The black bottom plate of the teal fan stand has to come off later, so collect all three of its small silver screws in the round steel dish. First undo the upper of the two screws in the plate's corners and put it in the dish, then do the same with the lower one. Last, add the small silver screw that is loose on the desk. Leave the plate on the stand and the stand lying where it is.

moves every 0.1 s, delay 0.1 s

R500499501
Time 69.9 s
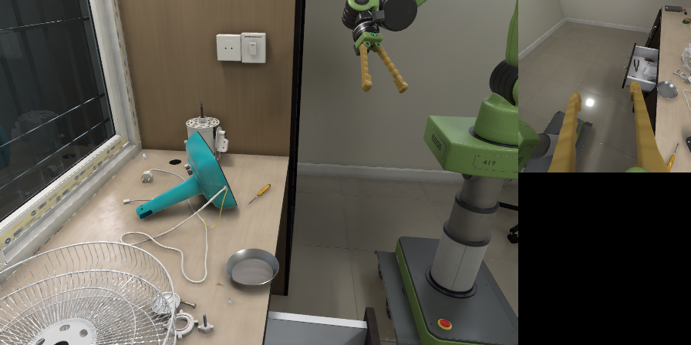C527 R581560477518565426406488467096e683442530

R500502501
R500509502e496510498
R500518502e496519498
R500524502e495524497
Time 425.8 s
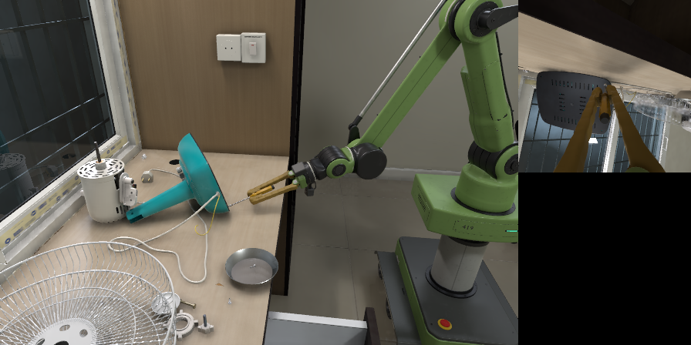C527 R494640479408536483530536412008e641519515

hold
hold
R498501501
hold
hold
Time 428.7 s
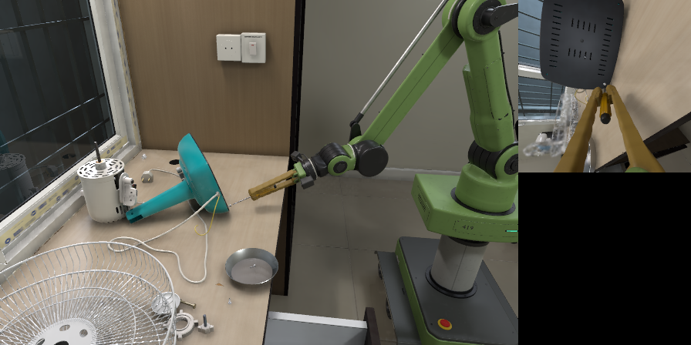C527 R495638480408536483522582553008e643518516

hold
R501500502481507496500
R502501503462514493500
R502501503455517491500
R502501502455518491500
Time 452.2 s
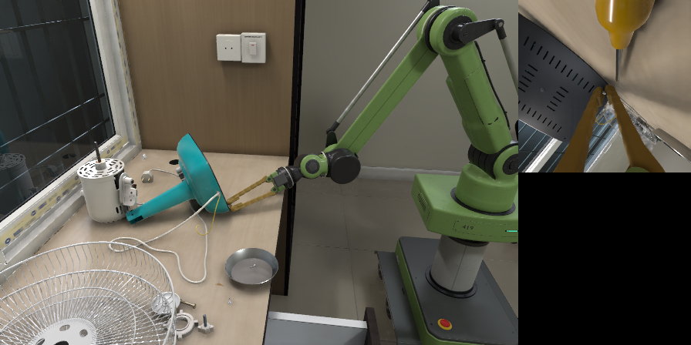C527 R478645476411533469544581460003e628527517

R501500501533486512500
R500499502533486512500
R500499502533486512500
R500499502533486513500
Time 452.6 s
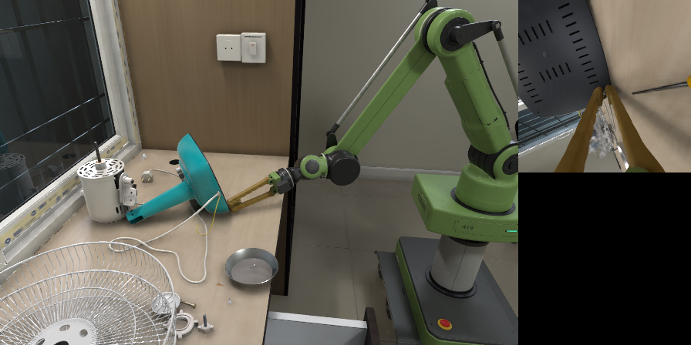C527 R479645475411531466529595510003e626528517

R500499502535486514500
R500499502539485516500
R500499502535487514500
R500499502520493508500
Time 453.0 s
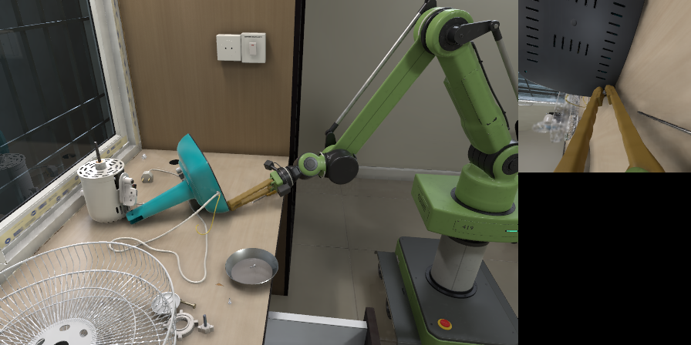C527 R479645475412531463503580560003e626528518

R500499502507498503500
hold
hold
hold
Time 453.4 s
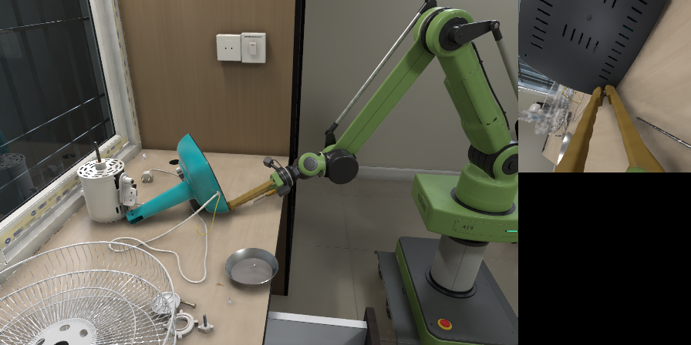C527 R479645475412531464497573569003e626528518

R501499502500500500510
R500500502500500500509
R500500502499500500500
R500500502493503497500
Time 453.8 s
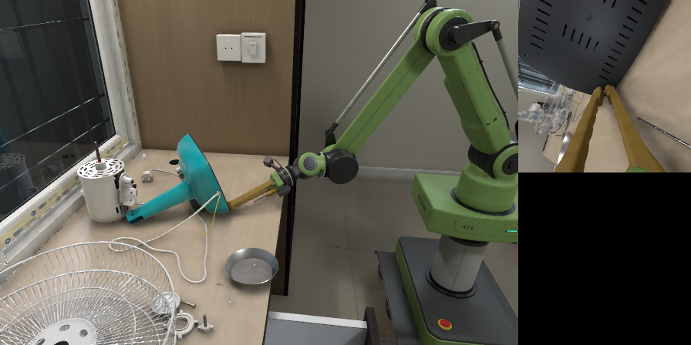C527 R479645475412531463497573568004e626528518

R500500502486506494500
R499500502482507493500
R499501501481507492500
R500502500481507492500
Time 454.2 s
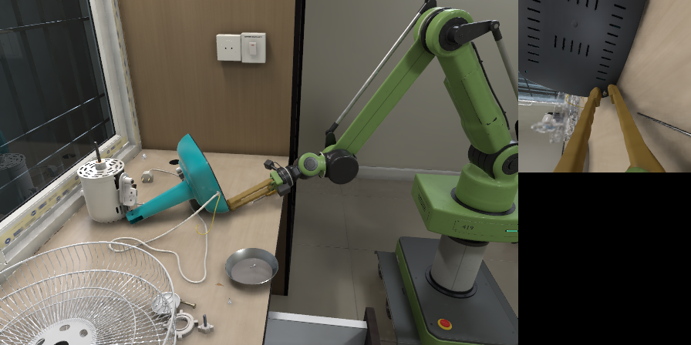C527 R478645476412531464508585552014e626528518

R501502500481507492500
R501503499480508492500
R500503499482508492500
R500502499489504495500
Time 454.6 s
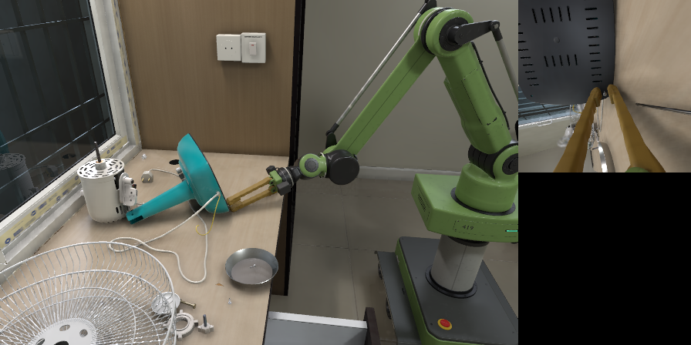C527 R479645476411530466522594526013e626528518

R500502499496501498500
hold
R500502499499500499500
hold
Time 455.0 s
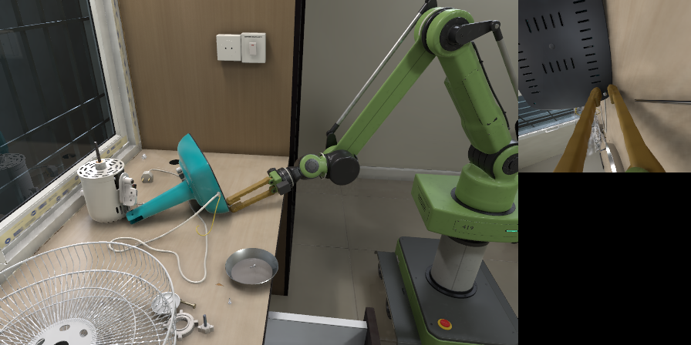C527 R479645476411531466525595519014e626528517

hold
R501500499
R502497500
R506496501
R509496503498501499500
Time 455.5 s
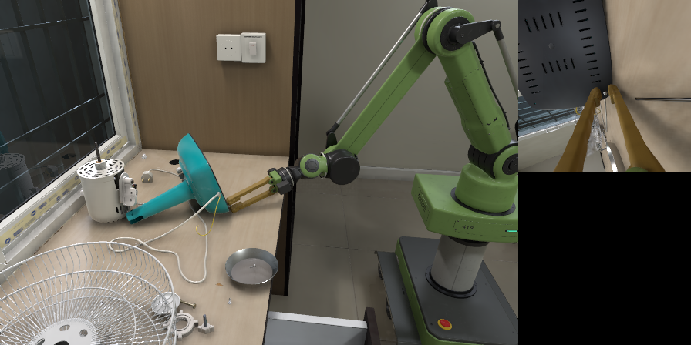C527 R479645476411531466526595519015e627528517

R508498503488506495500
R504499502476511490500
R502499502470513487500
R501499502468514485500
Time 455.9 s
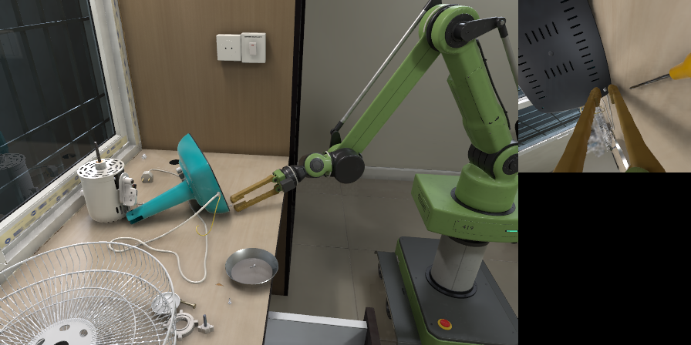C527 R482644476411532468533594500015e629526517

R500499502466515484500
R499500502463515483500
R500500502458516482500
R500500502454516480500
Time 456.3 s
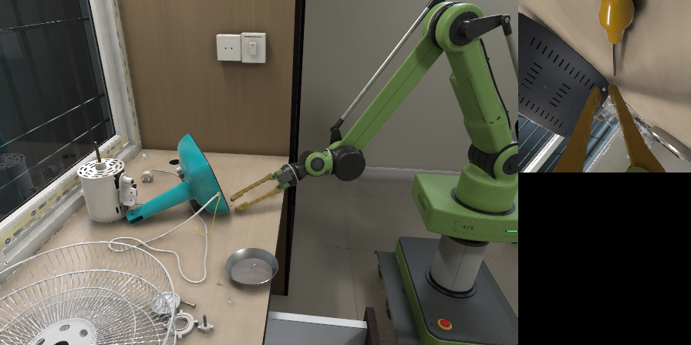C527 R482644476412536470547571448015e631524517

R501500501452516480500
R500499501452517481500
R500499500451517482500
R500499502451517484500
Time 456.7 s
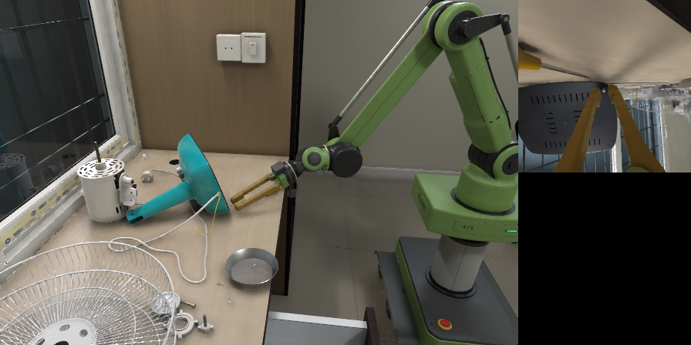C527 R482644476414538466540507408015e631524518

R500500502453517485500
R500500501455517485500
R499499501456517484500
R500499502457516483500
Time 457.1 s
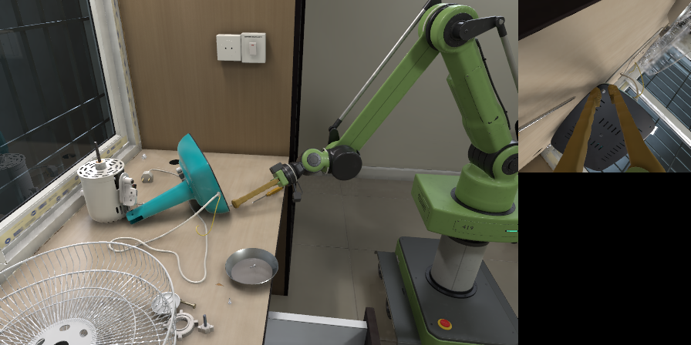C527 R482644476413533463511439422015e629526519

R500500502457515482500
R500500502456515481500
R500500501457515482500
R500499501457516482500
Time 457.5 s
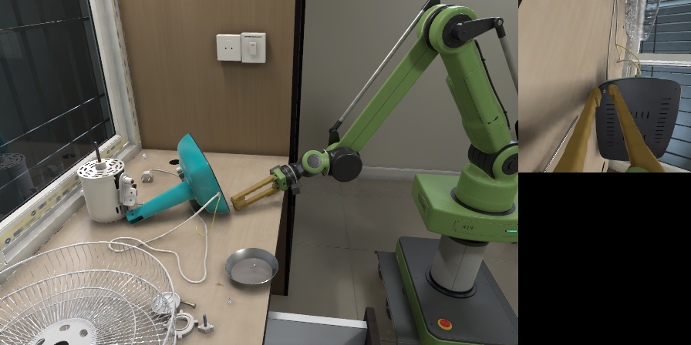C527 R482644476413531463477406475015e628526519

R500500501458515482500
R500499502458515482500
R500500502459515482500
R500500501459515483500
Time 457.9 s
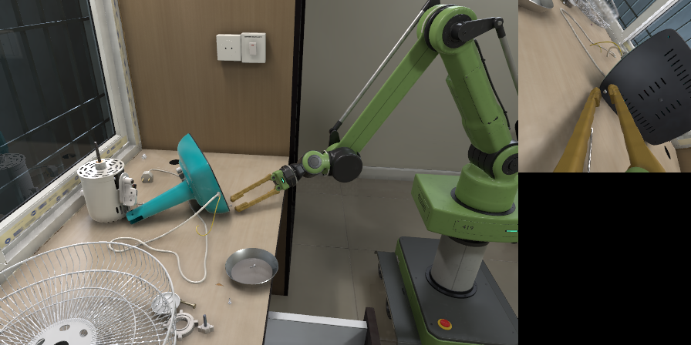C527 R482644476412531463455420539015e628526519

R498500501458515483500
R497500501458515482500
R498500501458514482500
R498501500458514482500
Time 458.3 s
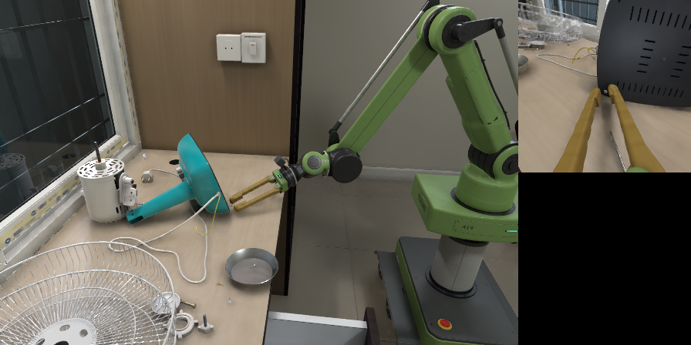C527 R481644476412531464455471584015e628527518

R498501501459515482500
R498500501464513484500
R499499501478508491500
hold
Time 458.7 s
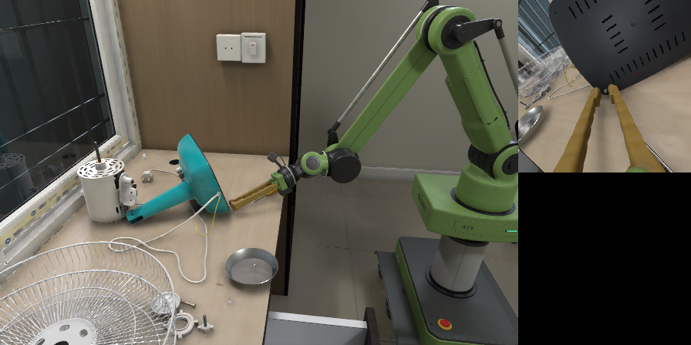C527 R480645476412532463474533591015e627527518

hold
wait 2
R499501502
R498501502
hold
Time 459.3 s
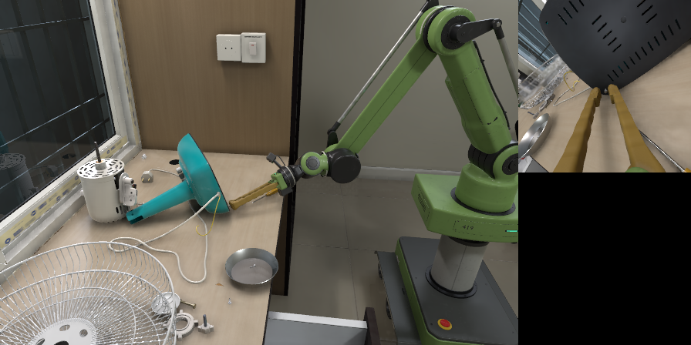C527 R480645476412531464477540589015e627527518

hold
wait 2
R499500501
hold
hold
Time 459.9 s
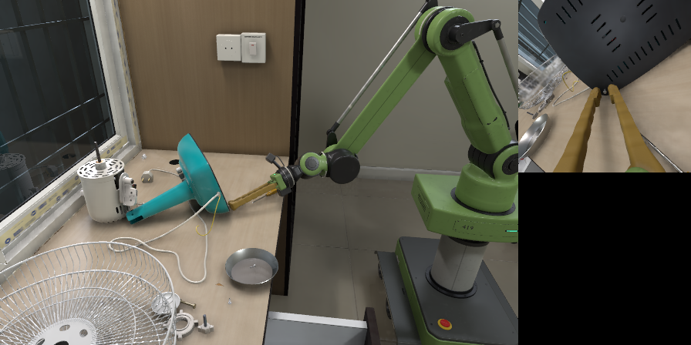C527 R480645476412531464477540589015e627527518

R499499501
hold
R499500501
hold
R499500501
hold
R499500501
hold
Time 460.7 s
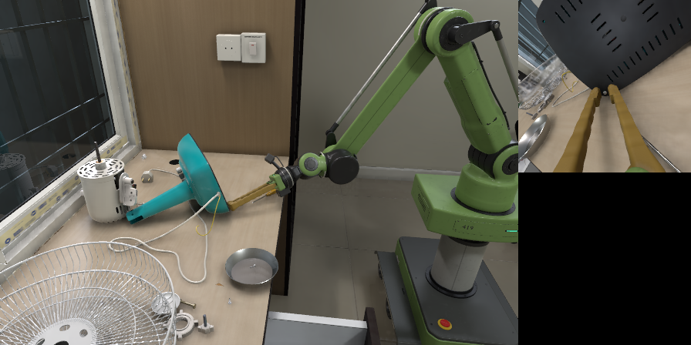C527 R479645475412531464477540589015e626528518

R499500501
hold
R499500501
R500499501
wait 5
R500500503
R500500503499501500485
R500500503
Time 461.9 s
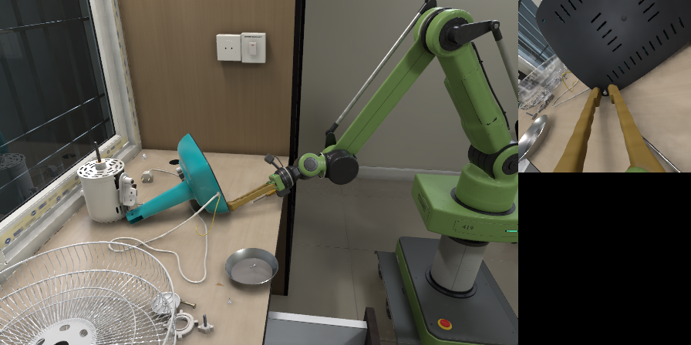C527 R479645475412531464477540589015e626528518

R500500502500500500500
hold
hold
hold
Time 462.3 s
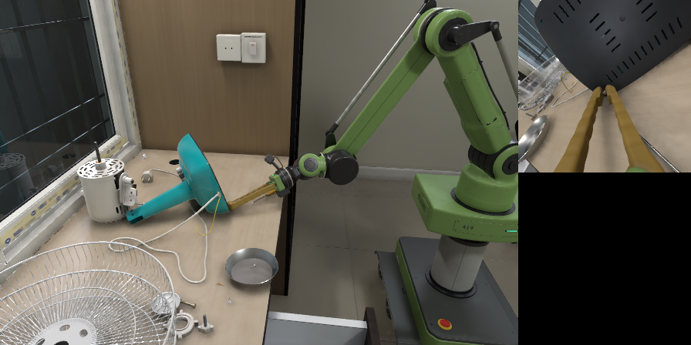C527 R479646475412531464478540589004e626528518

hold
hold
hold
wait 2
R500499502517494507500
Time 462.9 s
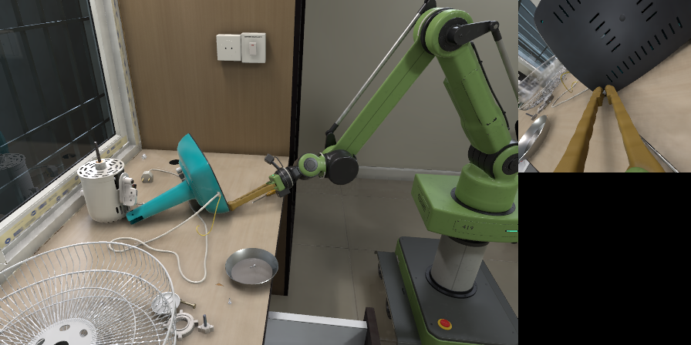C527 R479646475412531464478540589003e626528518

R500499502534488514500
R500499502542486518500
R500499502543485518500
R500499501543485518500
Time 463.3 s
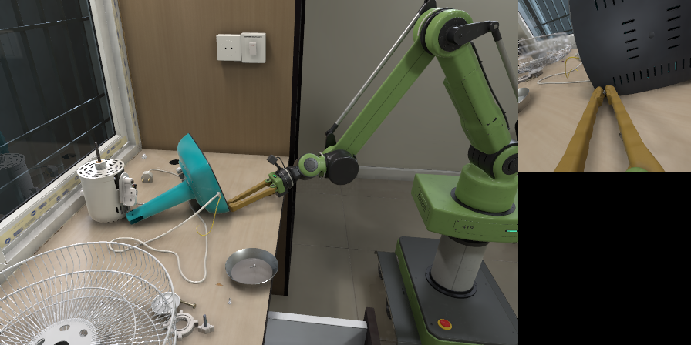C527 R479646476412531464460492591003e626528518

R500499501543485518500
R501499502543485518500
R501499502543485518500
R500499502543485518500
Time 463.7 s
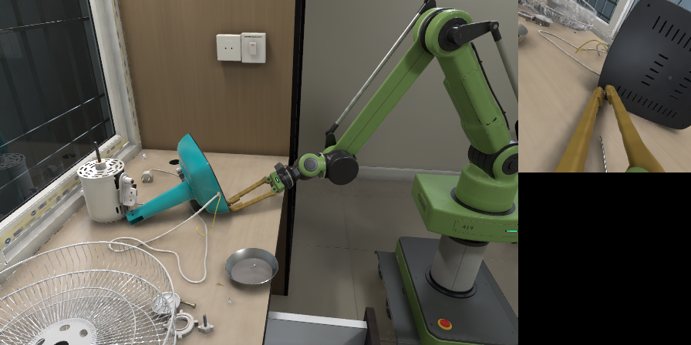C527 R479645476412531464453432557003e626528518

R500499501543485518500
R500499501543485518500
R500499501543485518500
R500499502543485517500
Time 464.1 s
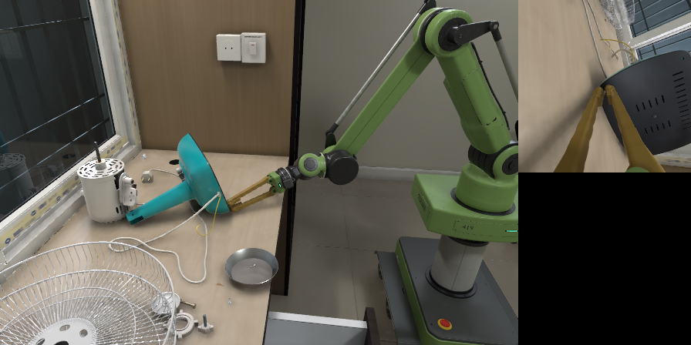C527 R479645476412531464469405495003e626528518

R500499502543485517500
R500499502543485518500
R500499501531489513500
R500499501514495506500
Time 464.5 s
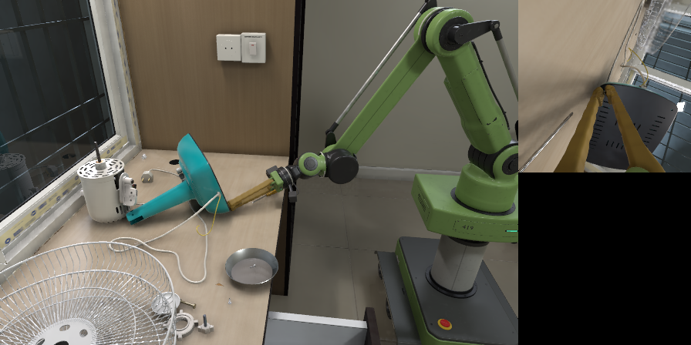C527 R479645476412531464499423436003e626528518

hold
hold
hold
R501499502
R502499502
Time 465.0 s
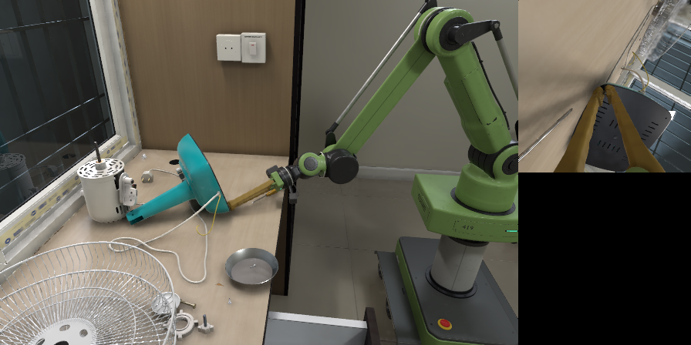C527 R479645476412531464502427432003e626528518

R503499502
R503499503
hold
hold
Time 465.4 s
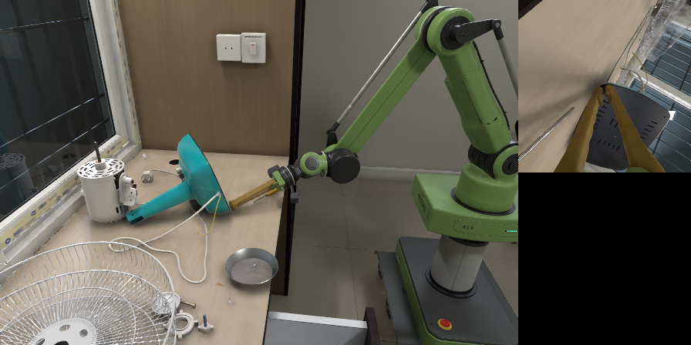C527 R480645476412531464502427432003e627527518

hold
R507493504
R515487507
R521482508501499499500
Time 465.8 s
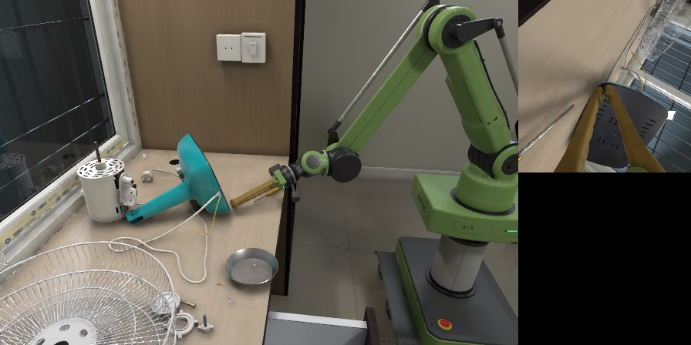C527 R482643477412531464502427432003e628526518

R522481503502497499500
R522478490506493497500
R519478476510490495500
R517479468512488494500
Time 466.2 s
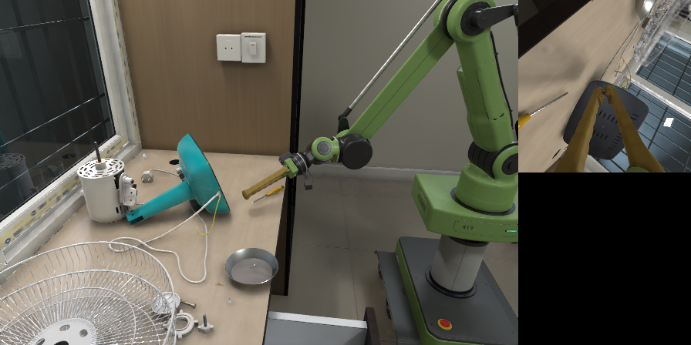C527 R491635475416537460504432427003e639519520

R516480466512488494500
R514481465513488494500
R513483466513488494500
R510486466513488493500
